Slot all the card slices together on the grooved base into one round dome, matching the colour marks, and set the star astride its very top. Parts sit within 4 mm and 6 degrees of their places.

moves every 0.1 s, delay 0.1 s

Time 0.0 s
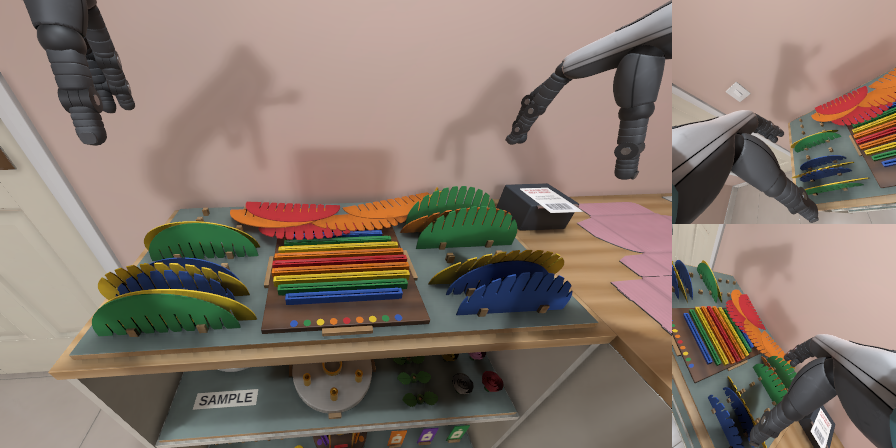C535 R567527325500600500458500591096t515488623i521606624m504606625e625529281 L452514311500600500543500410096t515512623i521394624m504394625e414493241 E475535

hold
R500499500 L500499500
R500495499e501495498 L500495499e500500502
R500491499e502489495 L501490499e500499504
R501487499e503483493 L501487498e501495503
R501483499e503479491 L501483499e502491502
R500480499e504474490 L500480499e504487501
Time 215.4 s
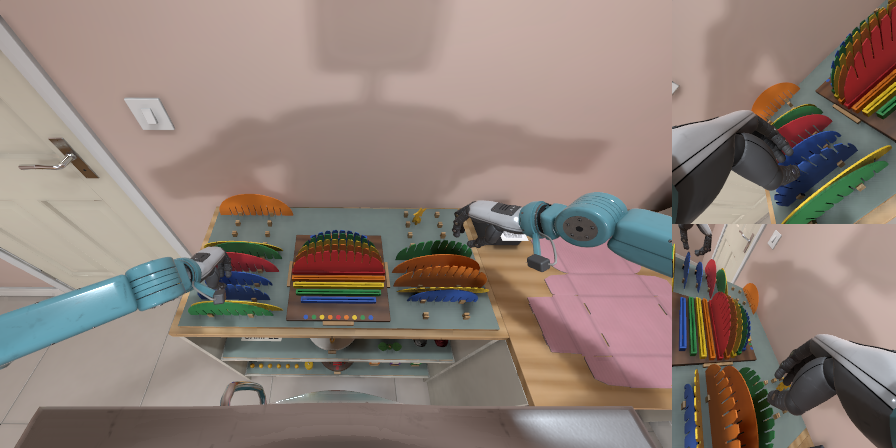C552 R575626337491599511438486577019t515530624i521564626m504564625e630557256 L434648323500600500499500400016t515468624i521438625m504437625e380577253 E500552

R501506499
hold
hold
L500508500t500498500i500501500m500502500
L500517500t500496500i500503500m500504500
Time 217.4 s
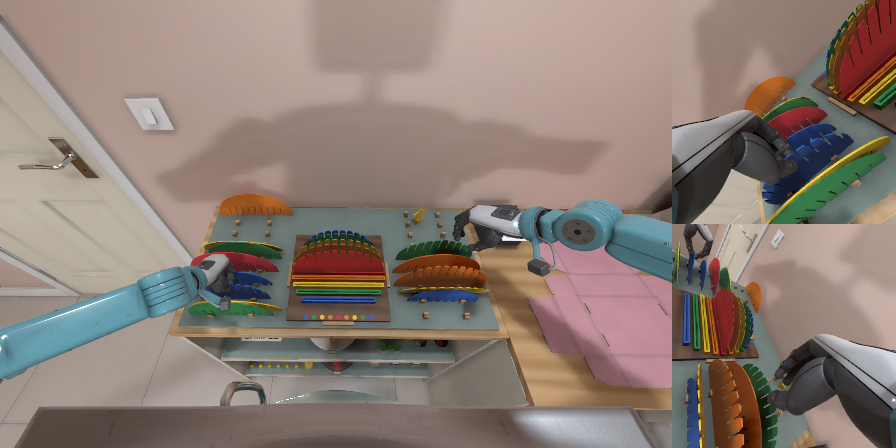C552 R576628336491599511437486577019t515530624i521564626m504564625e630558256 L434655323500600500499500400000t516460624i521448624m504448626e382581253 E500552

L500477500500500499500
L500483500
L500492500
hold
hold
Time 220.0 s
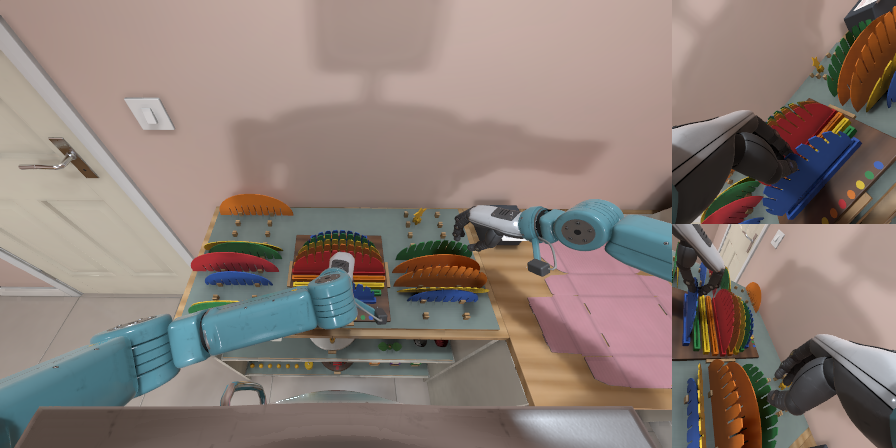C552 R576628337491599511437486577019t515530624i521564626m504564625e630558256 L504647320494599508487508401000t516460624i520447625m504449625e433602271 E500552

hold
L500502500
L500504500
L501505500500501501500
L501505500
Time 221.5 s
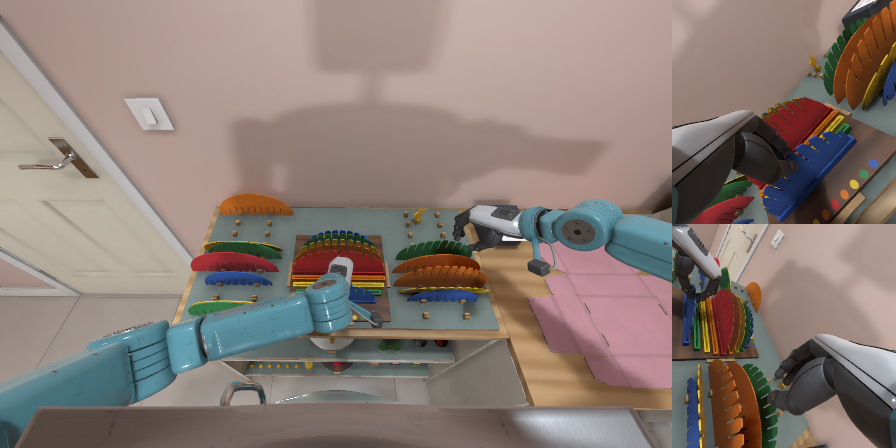C552 R576628337491599511437486577019t515530624i521564626m504564625e630558256 L504653320498600508487508401000t515460624i521447625m504449625e432603270 E500552

L500502500
hold
hold
R499504504499505500500t500502500i500499500 Lt500496499i500503499m500502499
R498509509498510499500t500506499i500496499m501499500 Lt499500500i500501500m500501500
R496513512498514499500t500501500i500499500m501500500 Lt500501500i500499500m500499500
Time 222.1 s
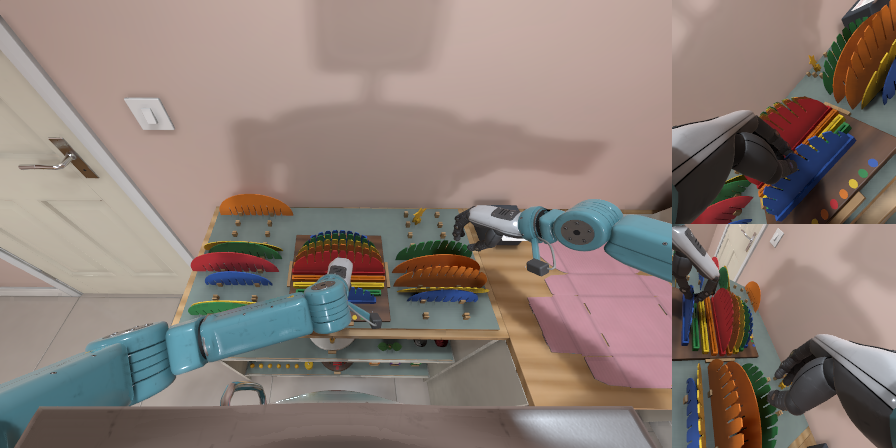C552 R576629337491599510439486578019t515530624i521564626m504564625e630558257 L504653320498600509487508401000t515461624i521447625m504449625e432603269 E500552

R496514514497516499500t500504499i500497499m500499500 L500498500t500501500i500498500m500498500
R496515515497518499500t500498500i500501500m500499500 L498487499t500502500i500497500m500497500
R497515516497519498500t500501500i500499500m499500500 L495475500500501500500t500503500i500497500m500497500
R497516516497519498500t500504499i500497499m500499500 L484469503500504500500t500508500i500492500m500489500e478490509
R496516516498518498500t501507499i499495499 L472468506500506499500i500492500e465485509
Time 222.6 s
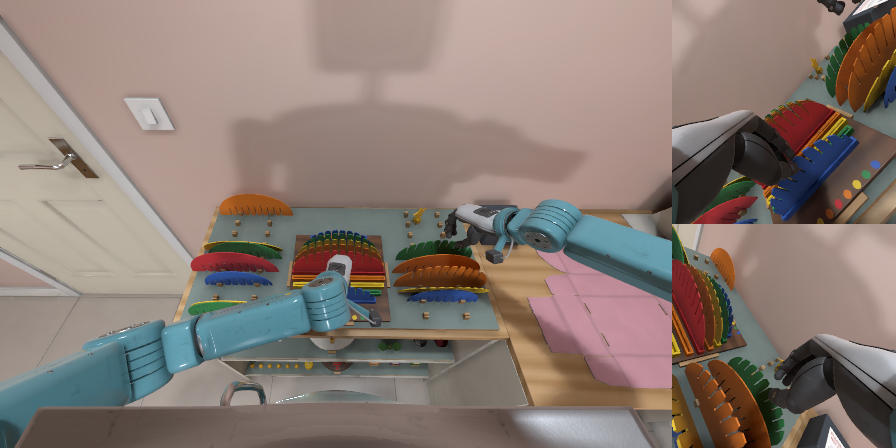C552 R574636344496600507465492593015t515533624i521561625m504563625e624568262 L503648320498600509486508401004t515464624i521444625m504446626e430602270 E500552

R495515516498518499500t500498501i500502501 L461473508500508499500e454482505
R496514514497518499500 L456479510500510499500e450479501
R497512512498515499500i500504501 L454483512501511499500e448475497
R498509510499510499500 L454484512501511499500e450471494
R499505505499505499500 L453486512501510499500e452468491
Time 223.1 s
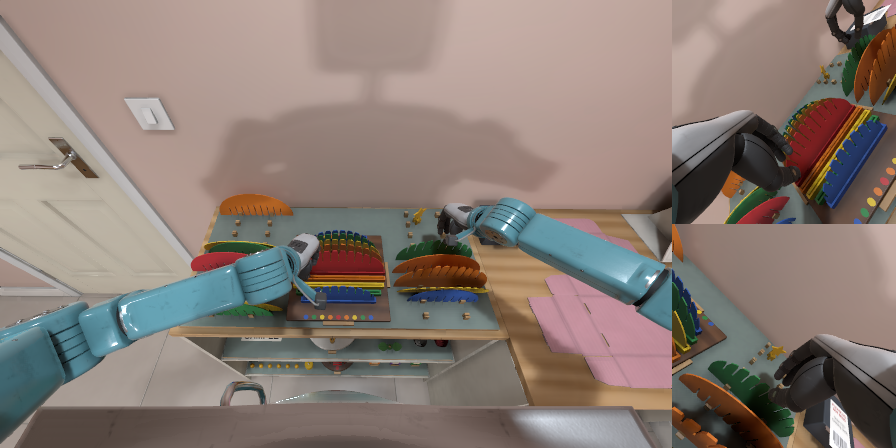C552 R572644352500600502496498600015t515532624i521562626m504563625e615578268 L484635325501600510471510405019t515470624i521436625m504436626e407592272 E500552

L453488512500510499500
L452490512500511499500
L452493512501511499500
L451496512501511499500
L451498512500511499500
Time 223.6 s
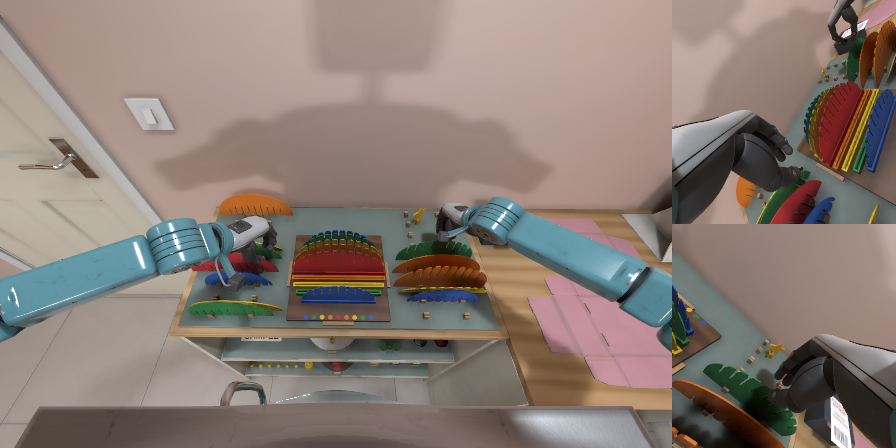C552 R572645353501600501500499600016t515532625i521562625m504563625e613579270 L459629331505599511453512413020t515471624i521436625m504436626e384574265 E500552

L451499513500511499500
L453500512501510499500
L462500510501508499500
L472500507500506499500
L485500504500504500500
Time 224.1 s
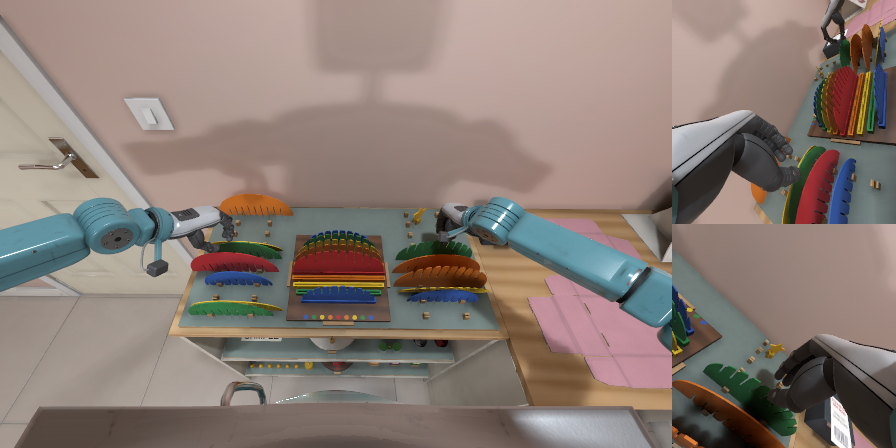C552 R572645353501600501500499600016t515532625i521562625m504563625e613579270 L434628337508599511438514423020t515471624i521436625m504436626e374560260 E500552

hold
hold
hold
hold
R501508501500501500500t500504500i500497500m500498501e498500502
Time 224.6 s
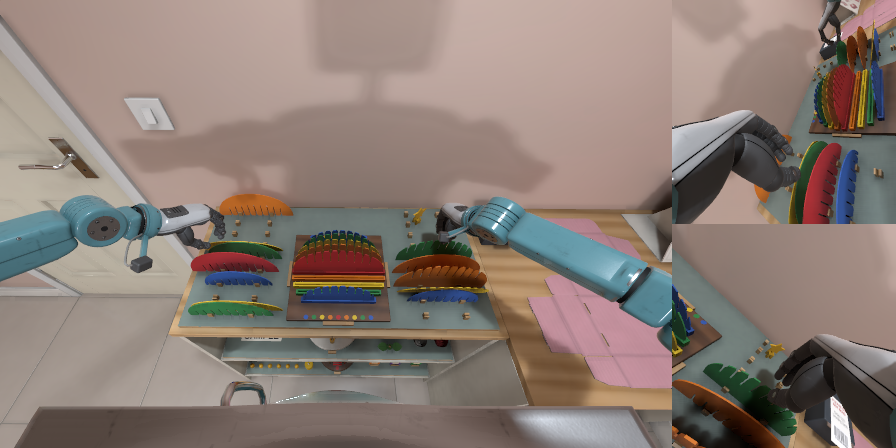C552 R572645353501600501500499600016t515532625i521562625m504563625e613579270 L430628338509599511435514425020t515471624i521436625m504436626e374558260 E500552

R501516501499501500500t500506500i500495500m500496501
R500519501t500506500i500495500m500495500
R500517501499500501500t500506500i500495500m500494500
R501510501t500505500i500495500m500494500
Rt500505500i500494500m500495500
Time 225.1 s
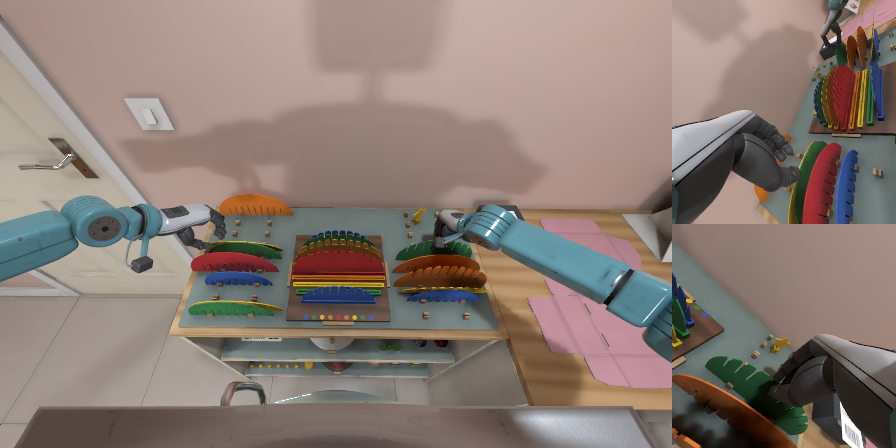C552 R572653354500600500501500600003t515538625i521557626m504557626e610581271 L431628338509599510435514425020t515471624i521436625m504436626e374559260 E500552

Rt500502500
Rt500506498i500498499m500499499
Rt501510496i500496497m500498498
Rt501513495i500495497
Rt501511496
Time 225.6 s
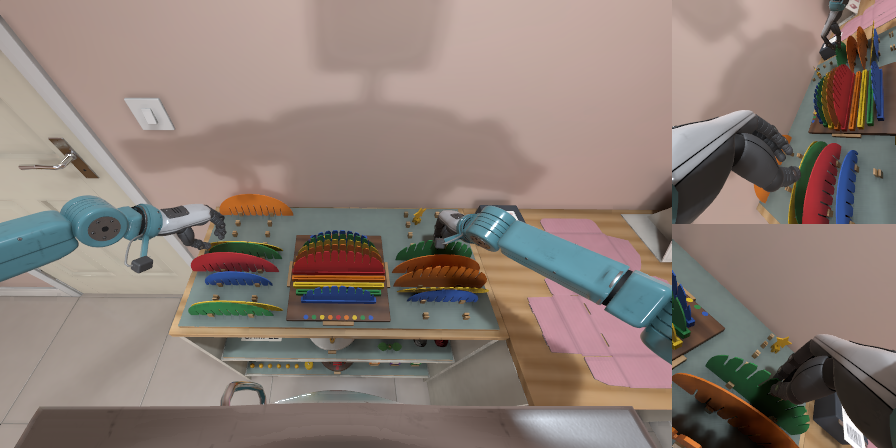C552 R572653354500600500501500600000t515541625i521554625m504554625e610581271 L431628338509599510435514425020t515471624i521436625m504436626e374559260 E500552

Ri499493498m500496499
R499498501
R499489501t501511496
R499480501
R500476500
R500479499
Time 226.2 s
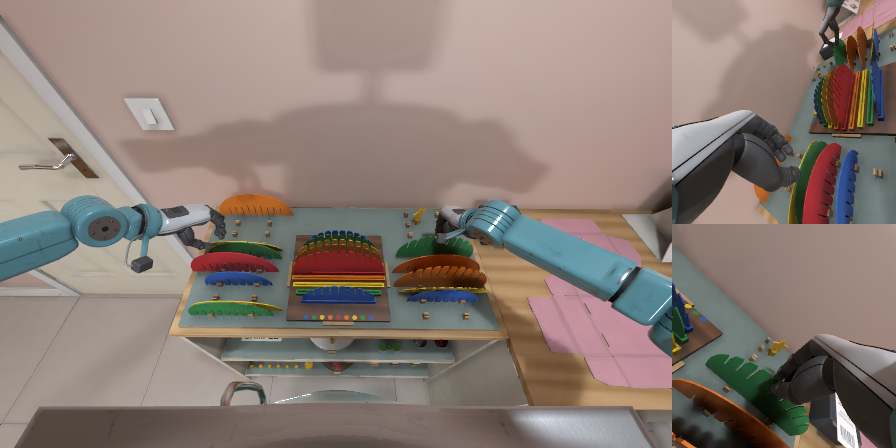C552 R572648354500600500501500600000t515541624i521553625m504554626e611580271 L431628338509599510435514425020t515471624i521436625m504436626e374559260 E500552

R500488499
R500496500
hold
hold
R500486500
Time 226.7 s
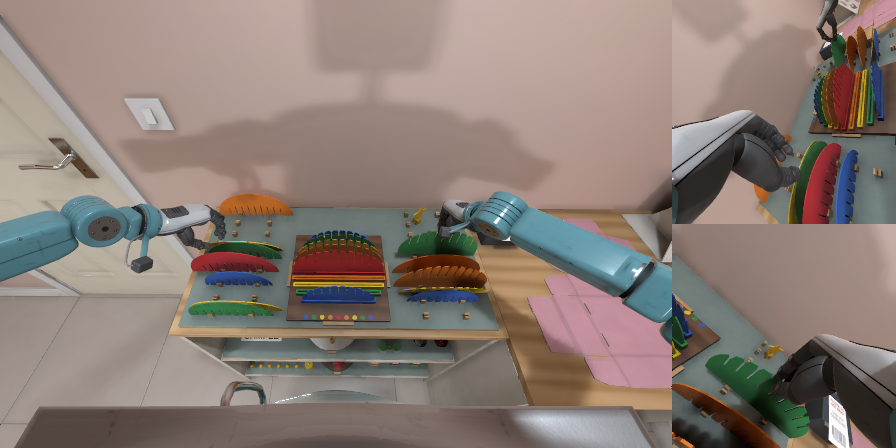C552 R572643354500600500501500600000t515541624i521553626m504554626e613578271 L431628338509599510435514425020t515471624i521436625m504436626e374559260 E500552

R498472500
R494461498
R488457495500500499500
R479459491e503488507
R469466487e497493510
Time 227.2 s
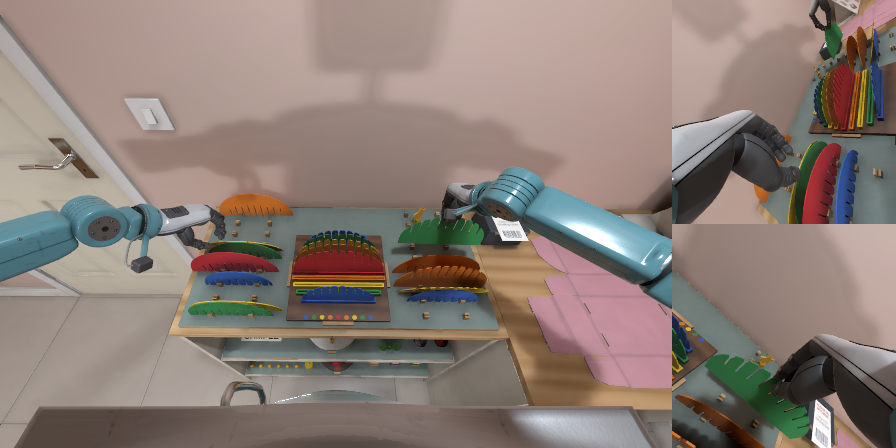C552 R568626352500600501501499600000t515541624i521553626m504554626e616573271 L431628338509599510435514425020t515471624i521436625m504436626e374559260 E500552

R460476484501500499500e490501512
R455484482501499499500
R452491481501499499500
R452496480
R451501480501499499500
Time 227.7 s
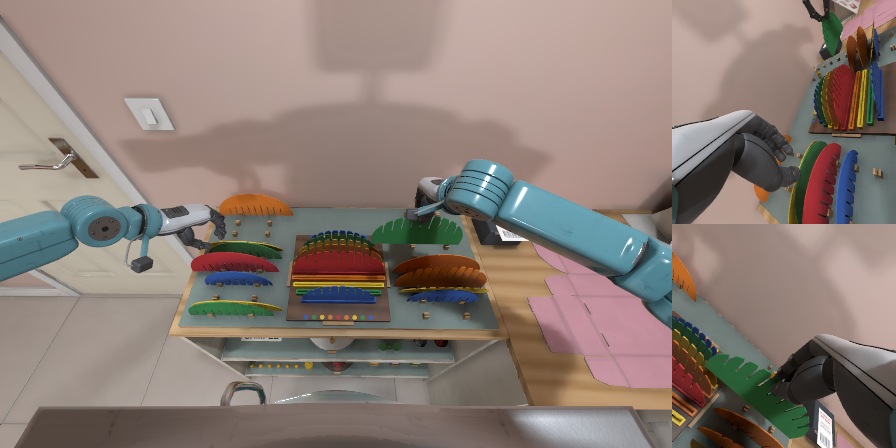C552 R546616343502600503501497600000t515541624i521554626m504554626e609574278 L431628338509599510435514425020t515471624i521436625m504436626e374559260 E500552

R452506480
R453511481501500499500e466516512
R453515481501499500500e464516509
R454518481501499500500t500510497i500493497m501496498e463517506
R456521482501499499500e463518503
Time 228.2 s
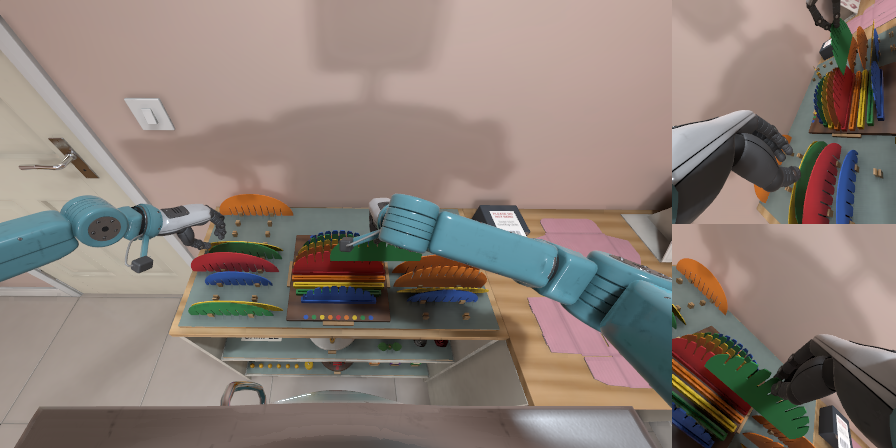C552 R521621333503600505499495600000t515541624i521554626m504554626e592583285 L431628338509599510435514425020t515471624i521436625m504436626e374559260 E500552

R461524484e465517499
R466527486501500500500e470515496
R475531489501500500500e477513493
R483533493e485512492
R491531496e492509492
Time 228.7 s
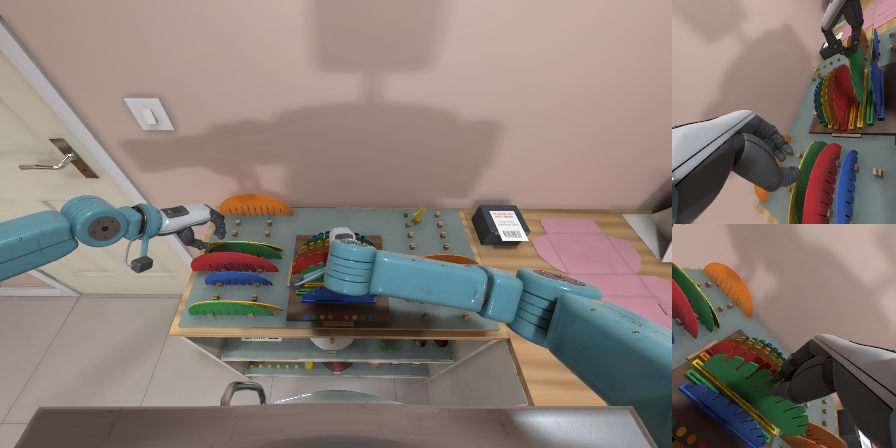C552 R503635326504600506499494600000t515541625i521553625m504554625e575591284 L431628338509599510435514425020t515471624i521436625m504436626e374559260 E500552

R497525498
R500514499
R500505500
hold
hold
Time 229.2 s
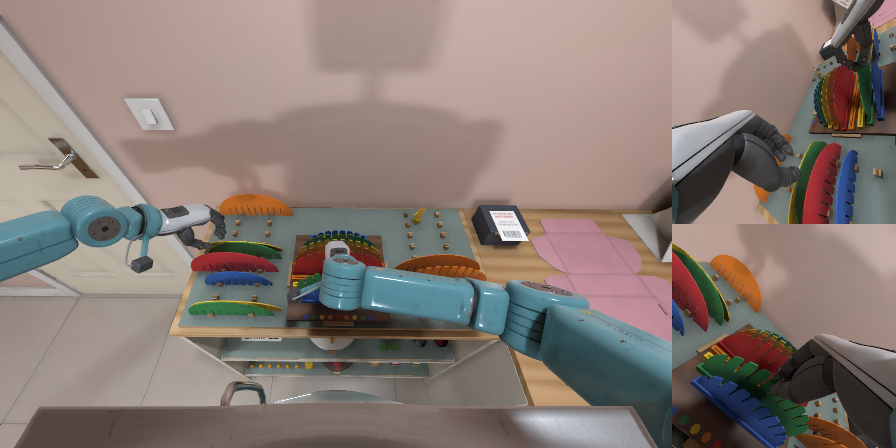C552 R502644325504600506499494600000t515541625i521553625m504554625e572595281 L431628338509599510435514425020t515471624i521436625m504436626e374559260 E500552

R500501500500501499500
R500503500501502498500
R500504499
R499504499
R498504500
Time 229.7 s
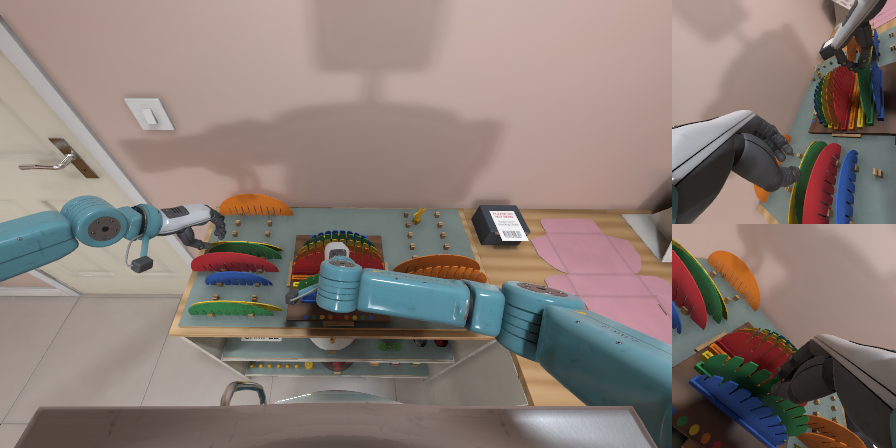C552 R502645325506600507500493600000t515541625i521553625m504554625e571595281 L431628338509599510435514425020t515471624i521436625m504436626e374559260 E500552

R497503500
R497502500t501511496
R498502500
R501503500500500501500
R503504500500500503500
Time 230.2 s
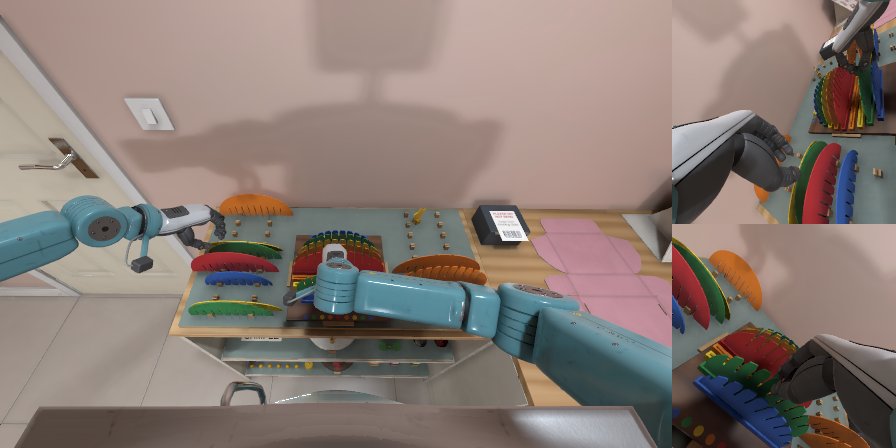C552 R501647325506600507500493600000t515541625i521553625m504554625e570595280 L431628338509599510435514425020t515471624i521436625m504436626e374559260 E500552

R504505501500500503500
R503505500500500502500
hold
R500502500
hold
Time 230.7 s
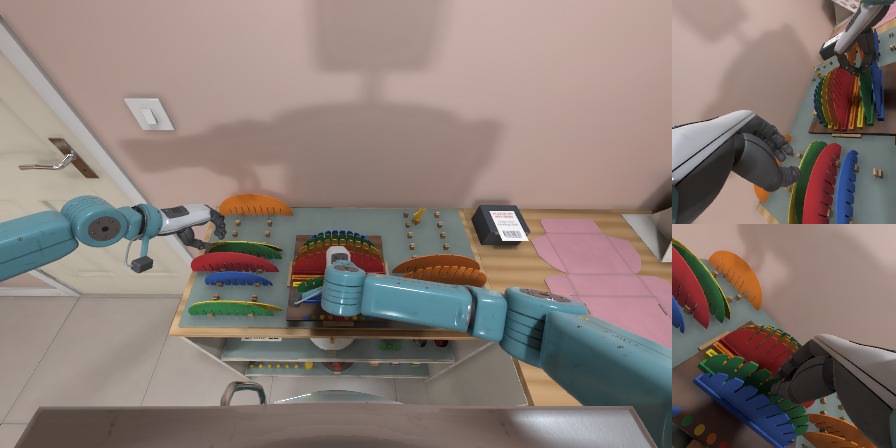C552 R502649325502600507501493600000t515541624i521553625m504554625e572596279 L431628338509599510435514425020t515471624i521436625m504436626e374559260 E500552

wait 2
Rt501505499i499497499m500498499
Rt499500500i500499500m500499500
Rt500499500i500501500m500501500
Rt500499500i500502500m500502500
Rt500498500i500503500m500503500
Rt500497500i500503500m500503500
Rt500491500i500508500m500508500
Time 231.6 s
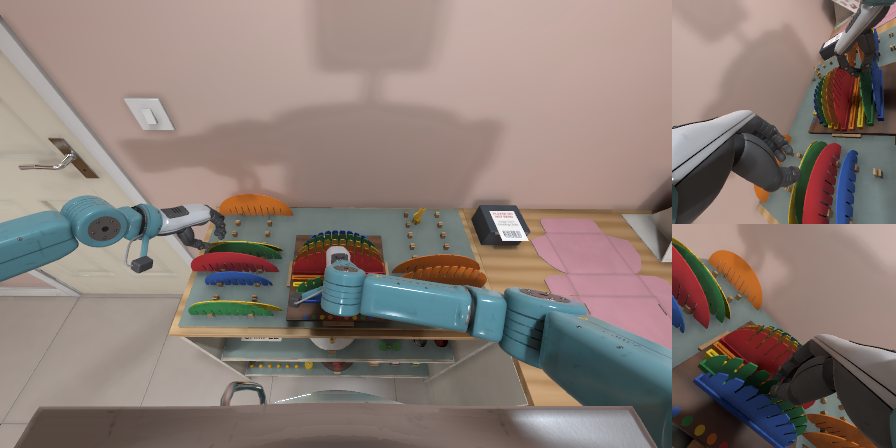C552 R502649325502600507501493600003t515538625i521556626m504556626e572596279 L431628338509599510435514425020t515471624i521436625m504436626e374559260 E500552

hold
Ri500505500
hold
Rt500498500
hold
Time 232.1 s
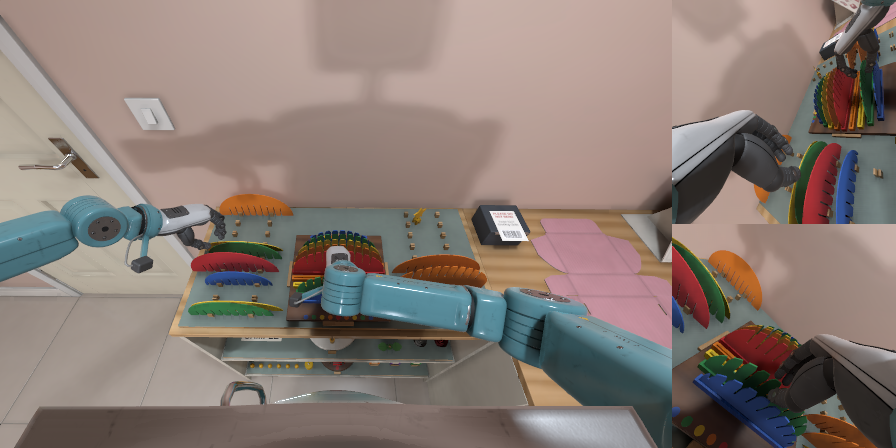C552 R502649325502600507501493600017t515532625i521563625m504564626e572596279 L431628338509599510435514425020t515471624i521436625m504436626e374559260 E500552

Rt500498500
Rt500497500
R502493499
R504481498
R514475497501500500500
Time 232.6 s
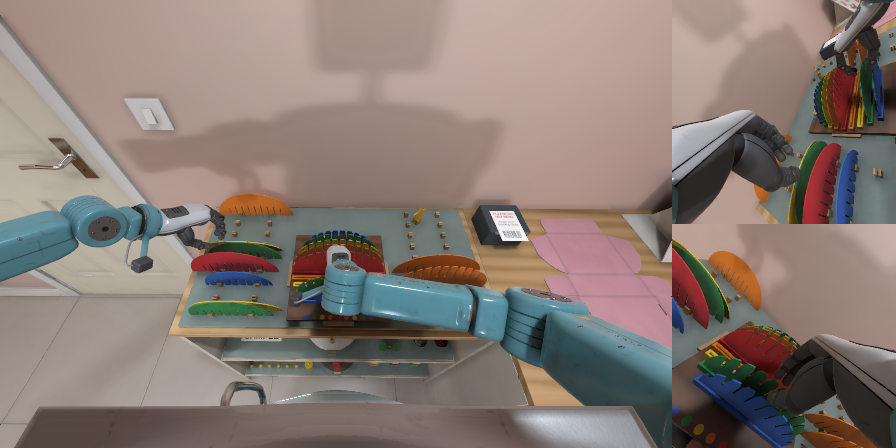C552 R502647325502600507501493600018t515530624i521563625m504564626e572596279 L431628338509599510435514425020t515471624i521436625m504436626e374559260 E500552

R529479495503500500500t500501500e532493499
R543489494505500501500e544492492
R549498494505500501500e548491485
R550503494505500500500e547490480
R550505494505500500500e546487478
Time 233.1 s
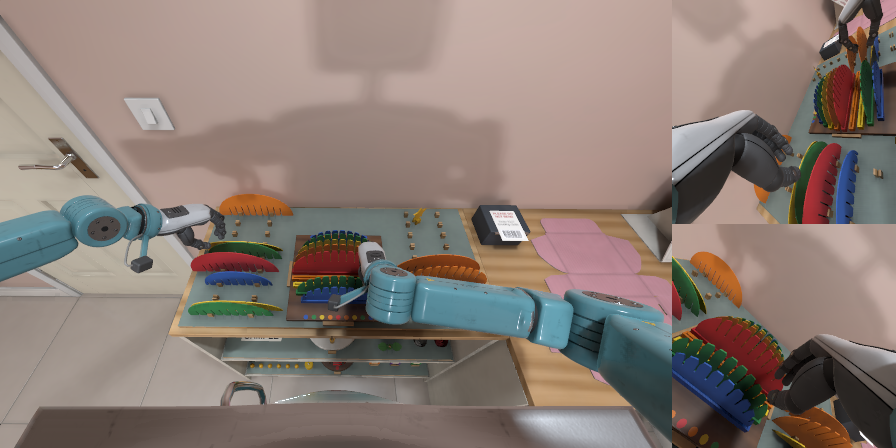C552 R521640322501599514501486599018t515530624i521563625m504564626e590592276 L431628338509599510435514425020t515471624i521436625m504436626e373559260 E500552

R550505494505500500500e544484476
R551505494505501500500e542482475
R551505494505501500500e539479474
R550505494505500500500e537477473
R550504494505500500500e533475473
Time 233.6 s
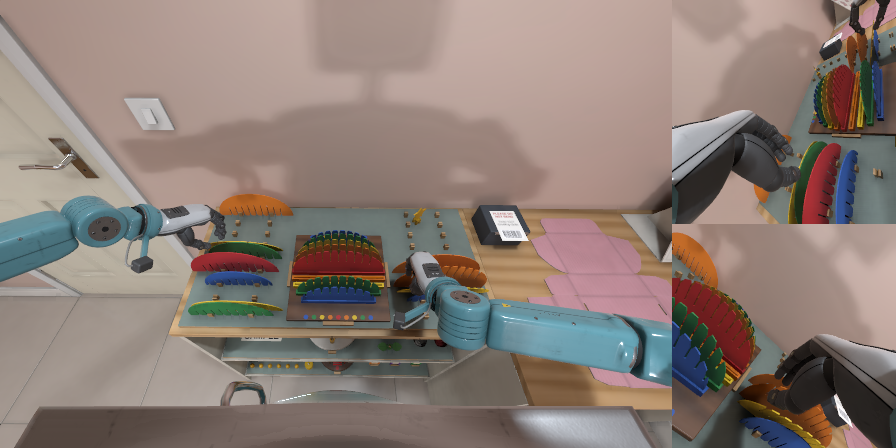C552 R548643320501597523501477597018t515530624i521563625m504564626e613584263 L431628338509599510435514425020t515471624i521436625m504436626e374559260 E500552

R550505494505500500500e529474473
R545504495505500500500e523476477
R535503496504500500500
R522502497
R509501499501500500500
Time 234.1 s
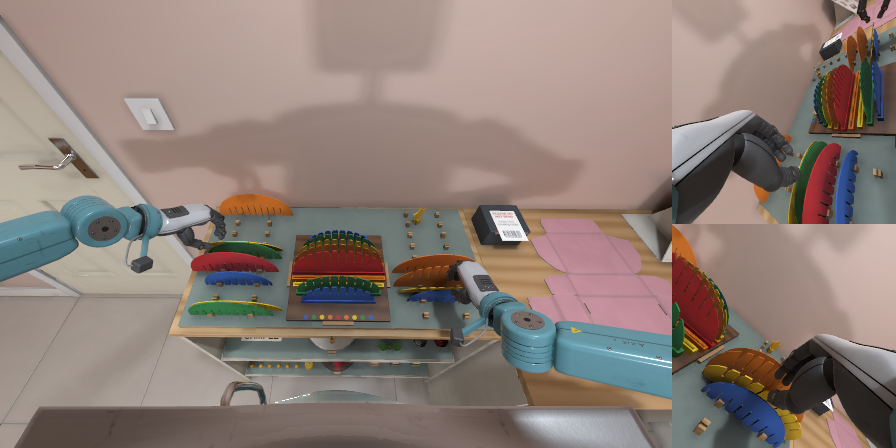C552 R570644317501595531501469595018t515530624i521563625m504564626e627571251 L431628338509599510435514425020t515471624i521436625m504436626e373559260 E500552

R502501500
hold
hold
R500507502500501500500t500505500i500495500m500494500
R500514504
R500517505499501501500t500505500i500494500m500494500
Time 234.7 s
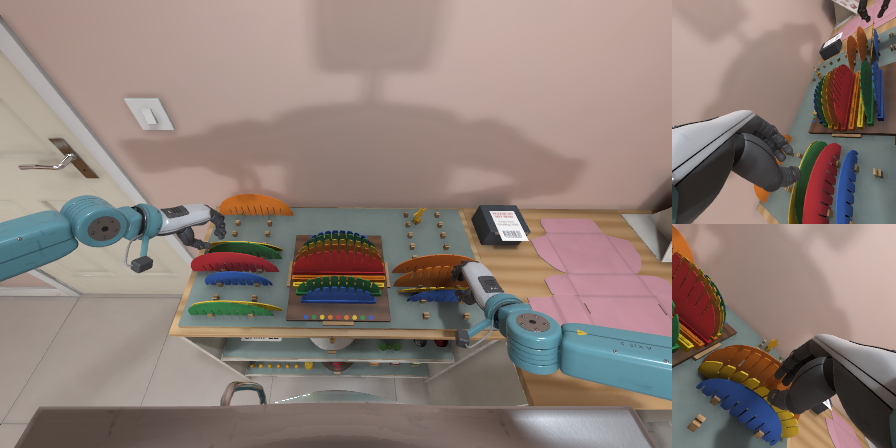C552 R572646317501595532502468595017t515531624i521562626m504563626e627571250 L431628338509599510435514425020t515471624i521436625m504436626e374559260 E500552

R500515505t500505500i500494500m500494500
R500509503t500504500i500494500m500494500
Rt500505500i500494500m500494500
Rt500505500m500496499
R500500500t500501499i500498499m500498499
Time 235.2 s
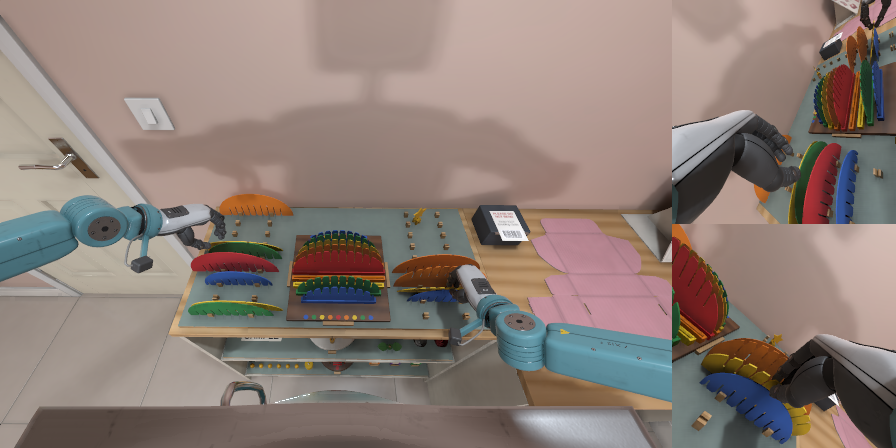C552 R572652319500595531503469595001t516538625i521554626m504553626e625574251 L431628338509599510435514425020t515471624i521436625m504436626e374558260 E500552

Rt500505498i499496498m500498498
Rt500509496i499494497m500497498
Rt501511496i499493497m500496498
hold
R500500501
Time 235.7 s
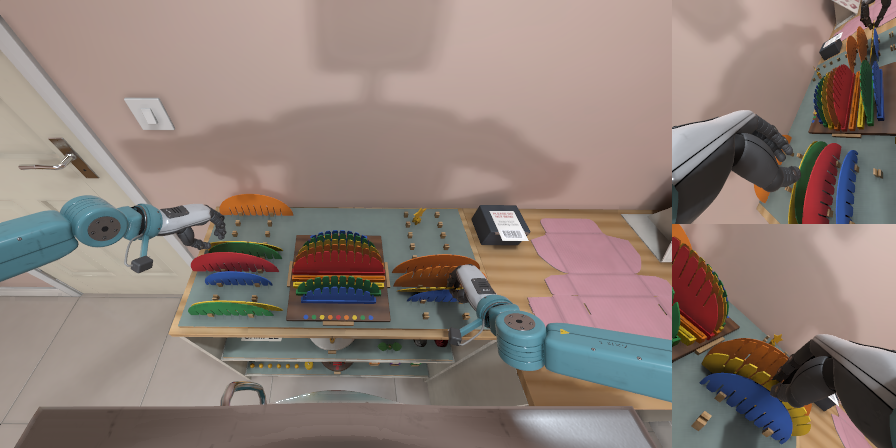C552 R572652319500595531503469595000t515539624i521552625m504552625e625574251 L431628338509599510435514425020t515471624i521436625m504436626e374558260 E500552

R500499504496501500500
R501496507492501500500
R500487506493500500500
R500480502495500500500
R500477498
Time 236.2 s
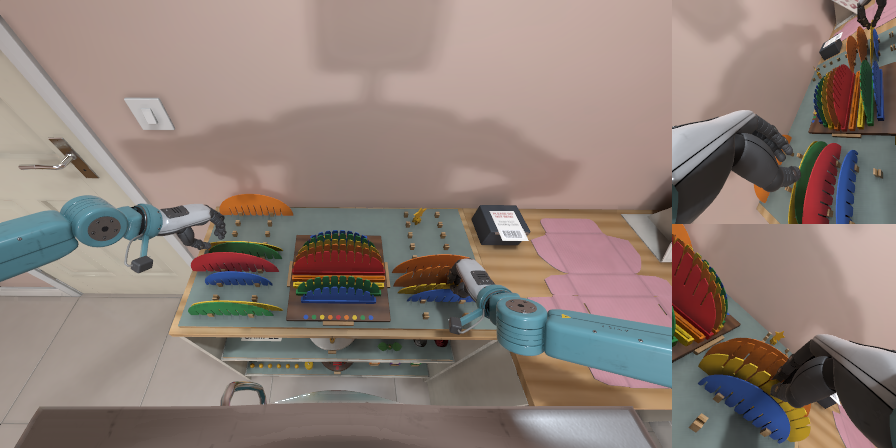C552 R572650321501597523503477597000t515539624i521552625m504552625e626572253 L431628338509599510435514425020t515471624i521436625m504436626e374559259 E500552

R500479496
R500487497
hold
hold
hold
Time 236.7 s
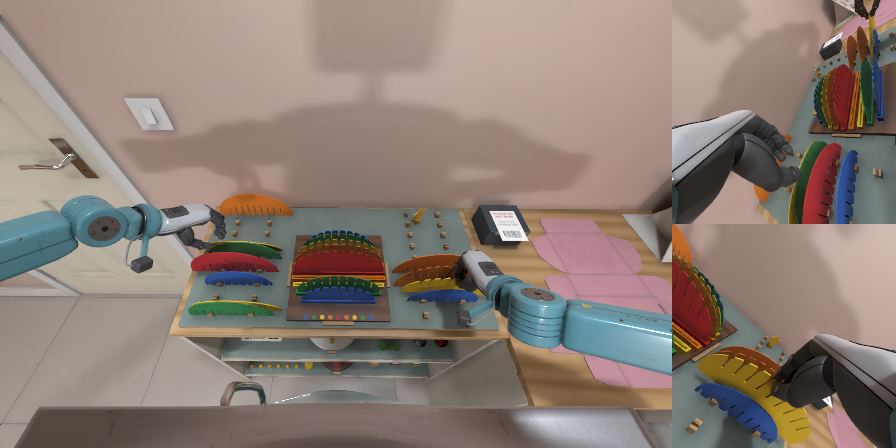C552 R572641320501598521504479598000t515539624i521552625m504552625e628567252 L431628338509599510435514425020t515471624i521436625m504436626e374558260 E500552

hold
R496487498
R491474498e503490504
R479468501499499500500
R466469504498499499500
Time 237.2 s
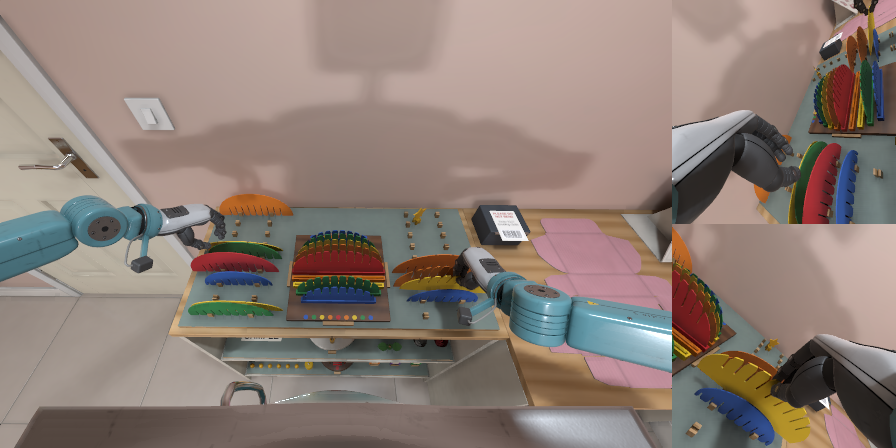C552 R570636319501598521504479598000t515539624i521552625m504552625e629565253 L431628338509599510435514425020t515471624i521436625m504436626e373558260 E500552

R459469506497499499500
R458470507
R457472508498500499500e472514538
R455476508497500499500
R452483509497499499500
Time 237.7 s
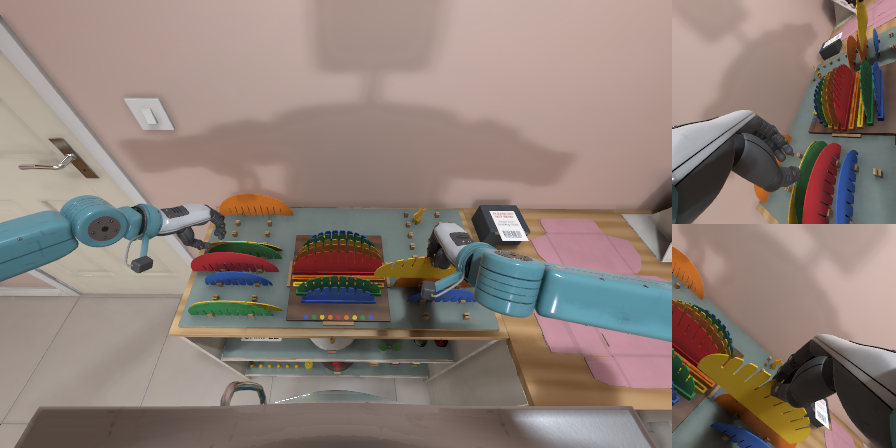C552 R550620322502598517502483598000t515540624i521552625m504552625e619571268 L431628338509599510435514425020t515471624i521436625m504436626e374559260 E500552

R450491510497499499500
R450501509e452515531
R450509509498499500500e452513525
R452516509498499500500e453513519
R454521508498499500500e455513513
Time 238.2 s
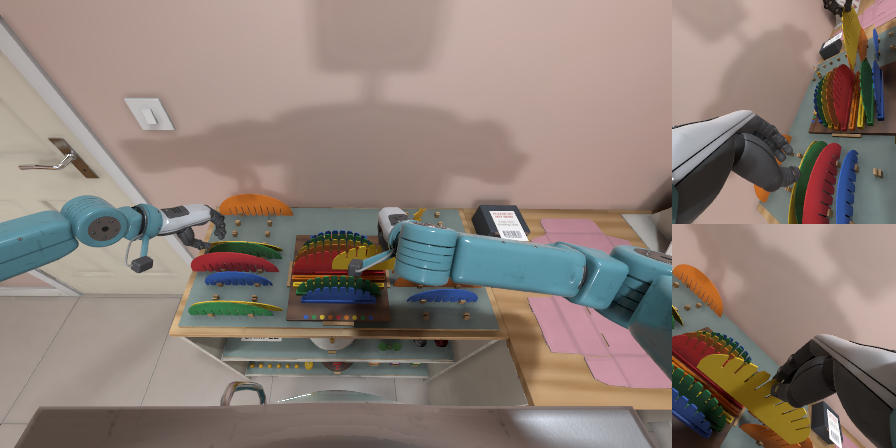C552 R524617327503599513501487599000t515540624i521552625m504552625e595579285 L431628338509599510435514425020t515471624i521436625m504436626e374559260 E500552

R459525507498500499500e459512507
R465528506498500500500e465511503
R475531504499499500500
R484533503
R492530501
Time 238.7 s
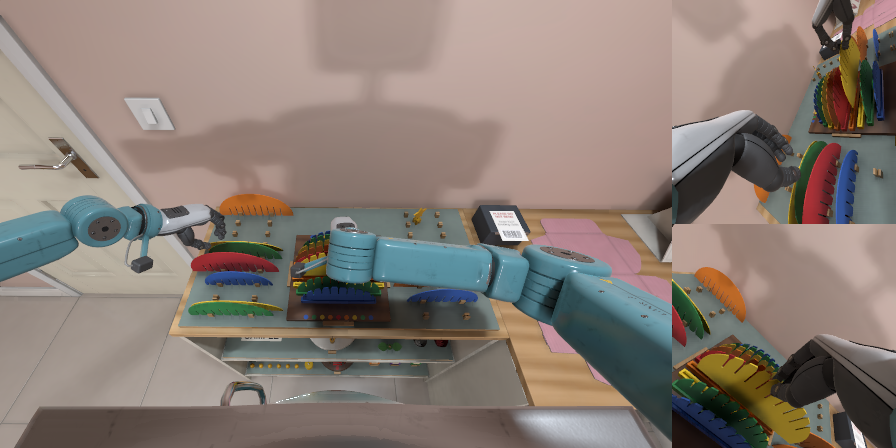C552 R504631330504600509500491600000t515540624i521552625m504552625e575586289 L431628338509599510435514425020t515471624i521436625m504436626e374559260 E500552

R497525500
R499515500
hold
hold
hold
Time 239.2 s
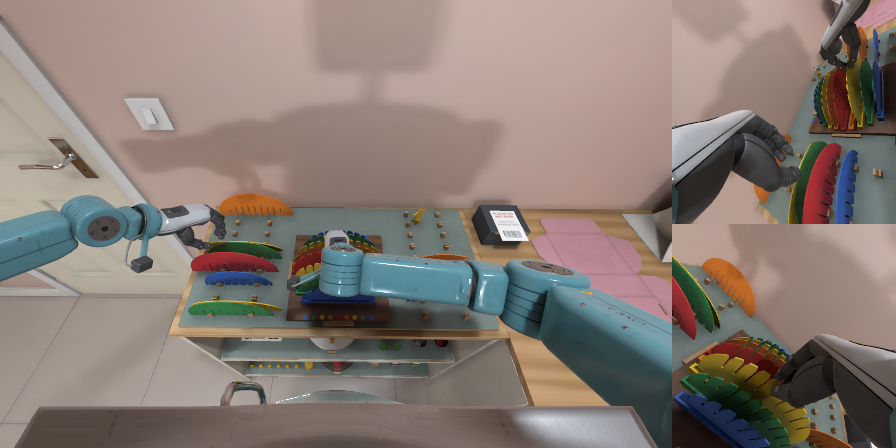C552 R501641331504600509499491600000t515540624i521552625m504552625e572589286 L431628338509599510435514425020t515471624i521436625m504436626e374558260 E500552

R501501500
R501503500499500500500
R501504500
R499505500
R498504500500500499500
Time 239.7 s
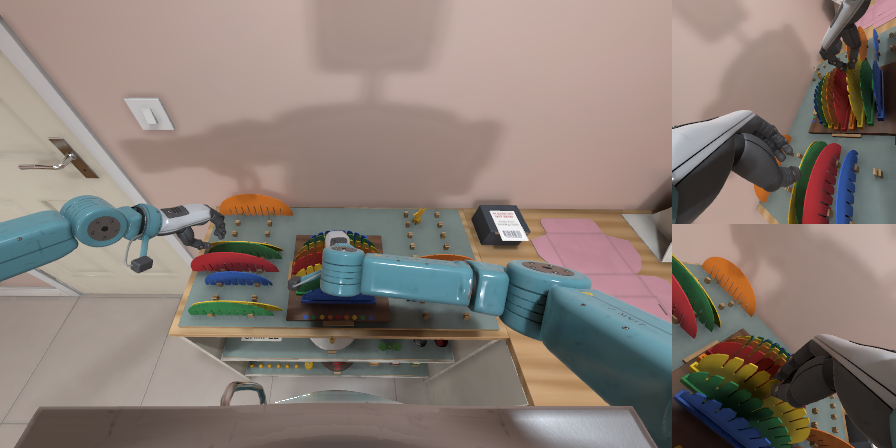C552 R502642331504600508499492600000t515540624i521552625m504552625e572590286 L431628338509599510435514425020t515471624i521436625m504436626e374558260 E500552

R497503500
R497502500
R498502500
R500503500500500502500
R502504500500500503500
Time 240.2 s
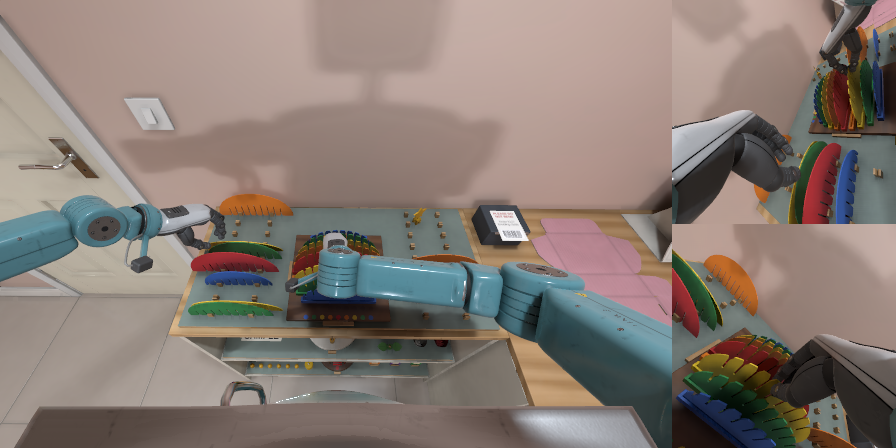C552 R501644331505600508499492600000t515540624i521552625m504552625e570590286 L431628338509599510435514425020t515471624i521436625m504436626e374558260 E500552

R504505500500500503500
R503505500
R502504500500500501500
hold
R500501500t500509497
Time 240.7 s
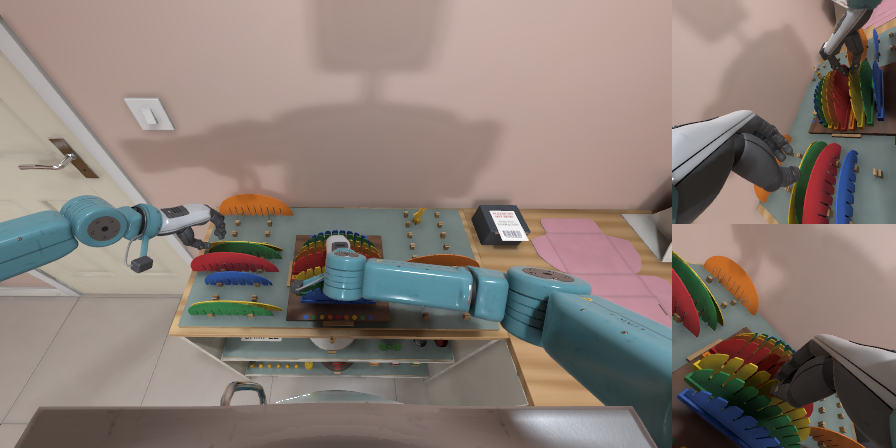C552 R502646331501600508499492600000t515540624i521552625m504552625e573591285 L431628338509599510435514425020t515471624i521436625m504436626e374558260 E500552

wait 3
Rt500505499i500497499m500498499
Rt501500500i500499500m500499500
Rt500499500i500501500m500501500
Rt500499500i500502500m500502500
Rt500498500i500503500m500503500
Rt500497500i500503500m500503500
